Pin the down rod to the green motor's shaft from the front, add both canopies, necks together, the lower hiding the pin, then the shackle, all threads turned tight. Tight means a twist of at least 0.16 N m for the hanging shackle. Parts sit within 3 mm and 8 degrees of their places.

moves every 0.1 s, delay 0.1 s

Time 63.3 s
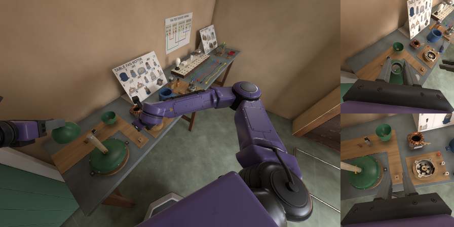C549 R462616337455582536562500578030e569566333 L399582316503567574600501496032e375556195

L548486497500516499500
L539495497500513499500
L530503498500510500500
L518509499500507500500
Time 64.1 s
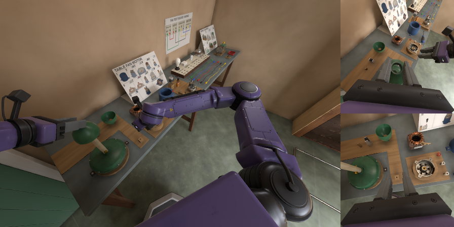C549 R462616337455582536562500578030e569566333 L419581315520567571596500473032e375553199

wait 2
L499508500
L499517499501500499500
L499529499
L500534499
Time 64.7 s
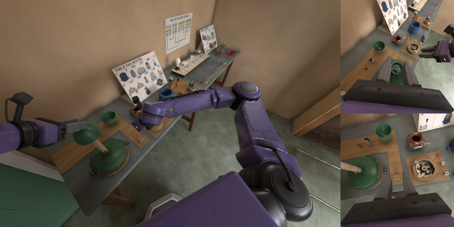C549 R462616337455582536562500578030e569566333 L419584315520567571596500473032e374554198

L500534499
L500530499
L500528499
L500530500
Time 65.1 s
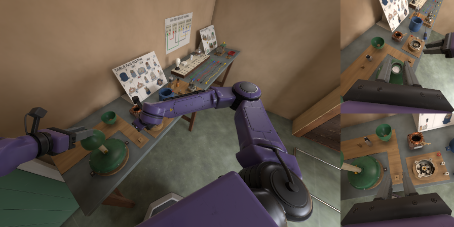C549 R462616337455582536562500578030e569566333 L419596314521566572596500473032e374558198

L500537500
L500545499
L500545500
L500540500
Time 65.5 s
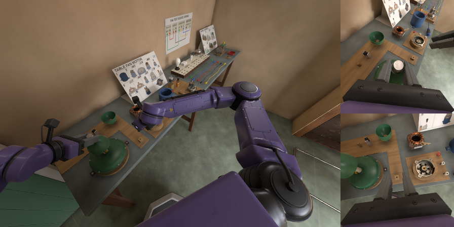C549 R462616337455582536562500578030e569566333 L419609314521566572596500473032e373560199

L500532499
L500524499
L500518499
L500513500
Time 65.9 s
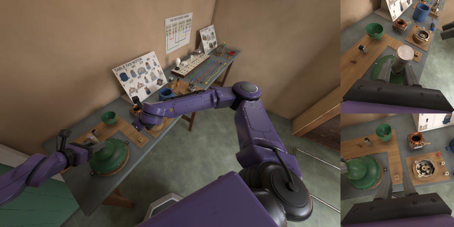C549 R462616337455582536562500578030e569566333 L419622314521566572596500473032e372562202

L500508500
hold
hold
hold
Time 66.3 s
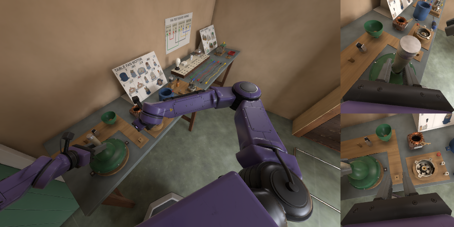C549 R462616337455582536562500578030e569566333 L419626314521566572596500473032e372562203

L500501500500500500523
hold
L500501500
hold
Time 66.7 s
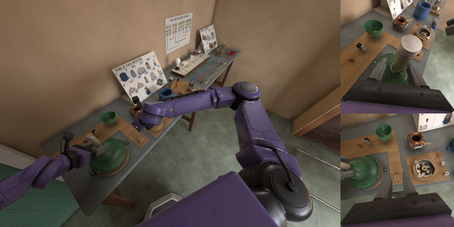C549 R462616337455582536562500578030e569566333 L419626314521566572596499473055e372562203

L500499498
L498494494
L496489488
L492481481
L488477475499499500500
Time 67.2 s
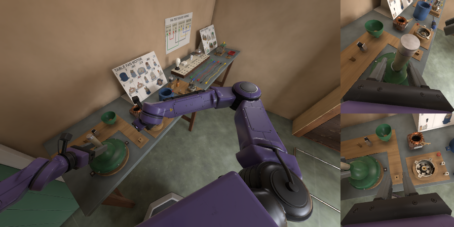C549 R462616337455582536562500578030e569566333 L418624312521566572596500473055e372564199

L478479479499498500500
L467487487498496500480
L454496499497495500500
L445502508496493500500
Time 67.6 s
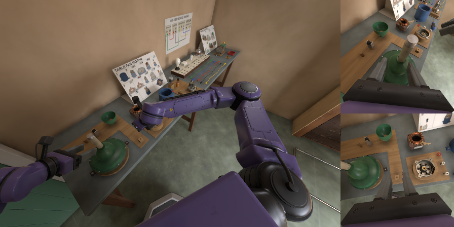C549 R462616337455582536562500578030e569566334 L410617305519567572597499475050e376576185

L443505517495491500500
L446506524495489500500
L459508536494487501500
L473509546494486501500
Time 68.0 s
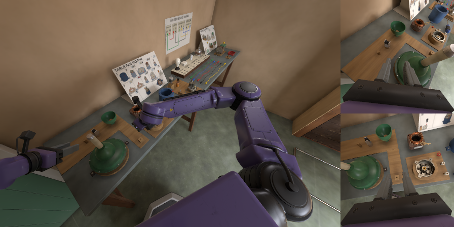C549 R462616337455582536562500578030e569566333 L390618310512571570599498485035e375572189

L491508555494486501500
L504508558495486501500
L513508558495486501500
L515507557495487501500
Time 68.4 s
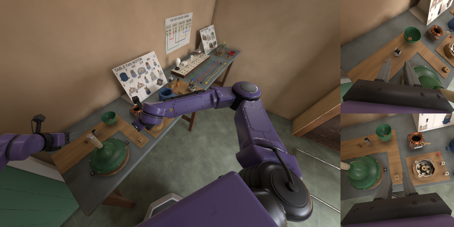C549 R462616337455582536562500578030e569566333 L384622328500576565600498503035e374553214

L515507554495488500500
L513507550496489500500
L511511543497491500500
L508514538498493500500
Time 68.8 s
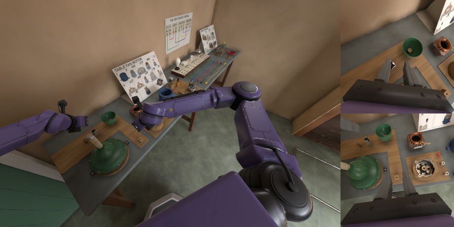C549 R462616337455582536562500578030e569566333 L388625349490581558598499519035e381548240

L504518531498495500500
L501519525
L499518517500498501500
L499513511
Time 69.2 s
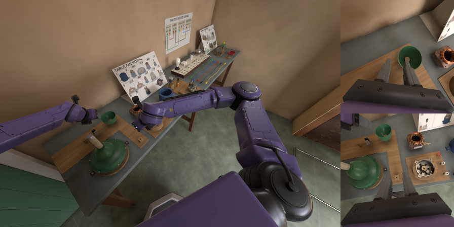C549 R462616337455582536562500578030e569566333 L390630361486582555597500526035e388552254

L500507505
hold
hold
hold
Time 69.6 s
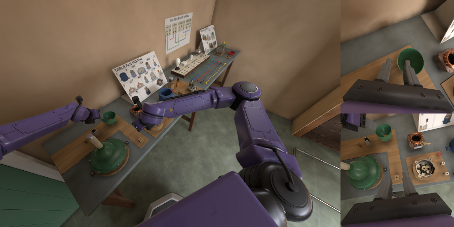C549 R462616337455582536562500578030e569566333 L390634364484582555596500527035e390555257

hold
L499506505
L498512510
L498518513
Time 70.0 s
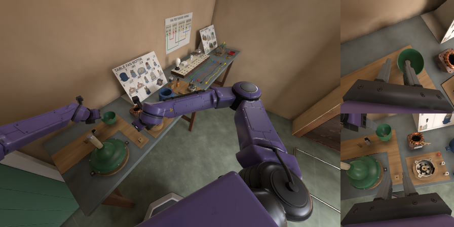C549 R462616337455582536562500578030e569566333 L390635365484582555596500527035e390555258

L497519514
L497517512
L498512509
L499507504
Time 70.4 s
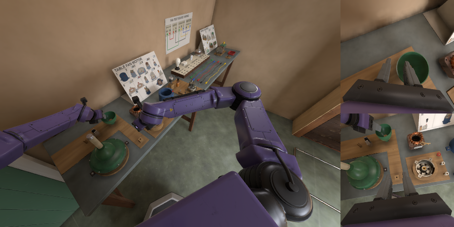C549 R462616337455582536562500578030e569566333 L389642370485582555596500527035e393562262

hold
L500500500
hold
L500499500500500500465
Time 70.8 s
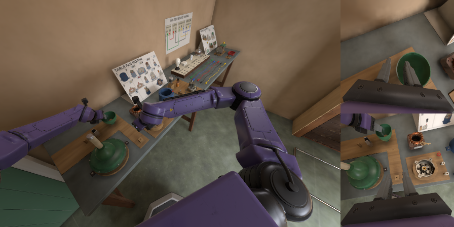C549 R462616337455582536562500578030e569566333 L389643371484582555596500527035e394563264

L500500500
hold
hold
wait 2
L500492500
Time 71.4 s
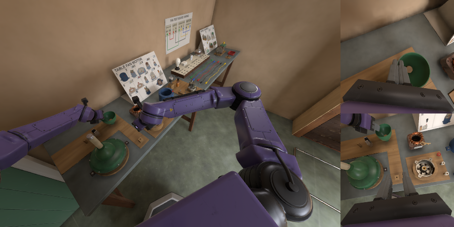C549 R462616337455582536562500578030e569566333 L389643371485582555596500527004e394563264

L500483500
L500468499
L500458496
L502451487500501499500
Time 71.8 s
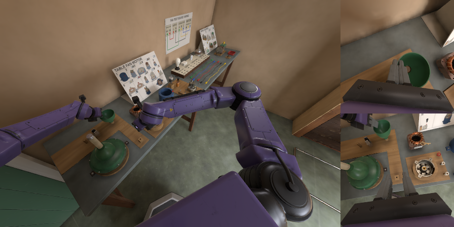C549 R462616337455582536562500578030e569566333 L389635370484582555596500527004e393560262

L505450476500502499500
L507452465500502500500
L508455459500502500500
L509458456499503500500
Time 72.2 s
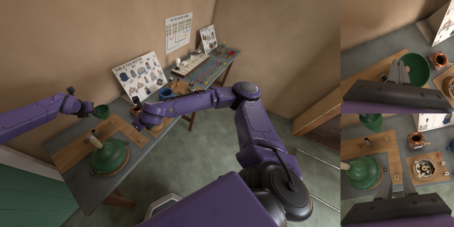C549 R462616337455582536562500578030e569566333 L390617361486581556597500525004e389549253

L509458456499503499500
L509459455499503499500
L509459455499503500500
L510459455499503500500
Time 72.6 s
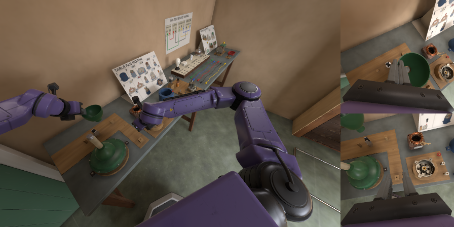C549 R462616337455582536562500578030e569566333 L393602345488582557598500521004e383540235

L511459456499504500500
L515462456499506499500
L518466457499509499500
L520471461499511500500
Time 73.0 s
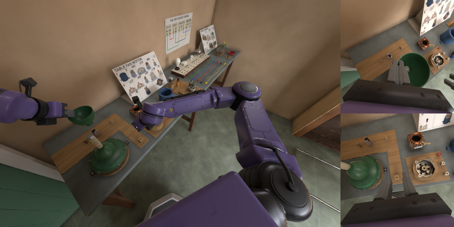C549 R462616337455582536562500578030e569566333 L398587328491582557599500515004e380537218

L520477465499511500500
L518487472499510500500
L514497479499508500500
L509506487
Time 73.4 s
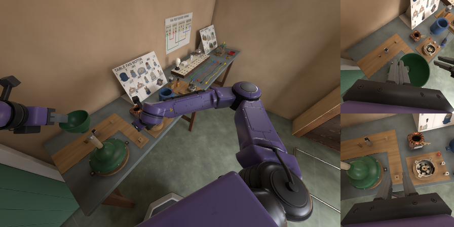C549 R462616337455582536562500578030e569566333 L405579316499582558600500502004e378540206

L504510494
L501508498500501499500
hold
L501501500
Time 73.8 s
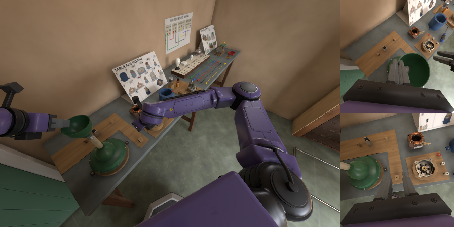C549 R462616337455582536562500578030e569566333 L407582314501582557600500498004e378542203

hold
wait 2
L501504500
L502509501501500499500
L502513501
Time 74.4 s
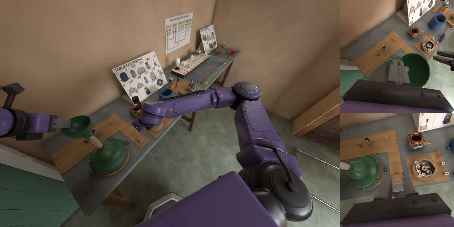C549 R462616337455582536562500578030e569566333 L407583314501582557600500498004e377543203

L501515500
L500522500
L500530500
L500538500
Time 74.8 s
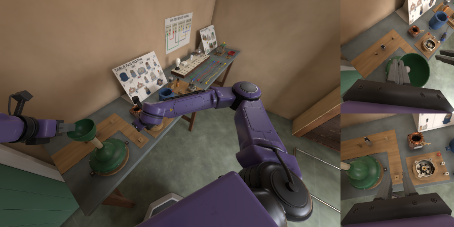C549 R462616337455582536562500578030e569566333 L407590314502581558600499498004e377545204

L500541499
L500538499
L500531499
L500522500
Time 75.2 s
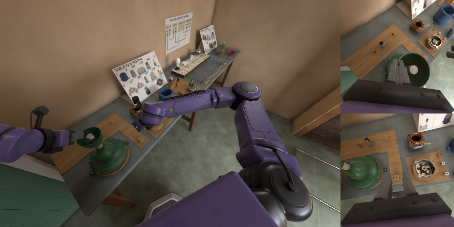C549 R462616337455582536562500578030e569566333 L407604314502581558600499498004e375549204

L500515500
L500508500
hold
hold
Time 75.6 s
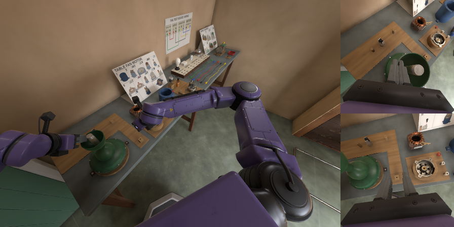C549 R462616337455582536562500578030e569566333 L407609314502581558600499498004e374550206

L500501499500500500518
hold
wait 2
L501498500
L501491501
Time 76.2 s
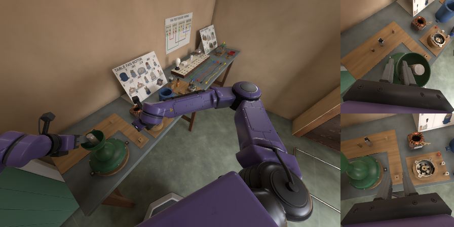C549 R462616337455582536562500578030e569566333 L407610314502581558600499498022e374551205

L500483501
L497475504499499500500
L494473508498497499500
L488483519496493498500
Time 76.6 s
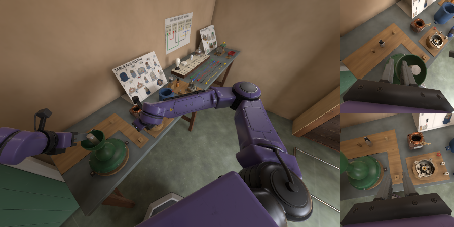C549 R462616337455582536562500578030e569566333 L407604314502581558600499499022e375549205

L482497529494489497538
L475511539492485496500
L471518543492483495500
L472522542491482495500
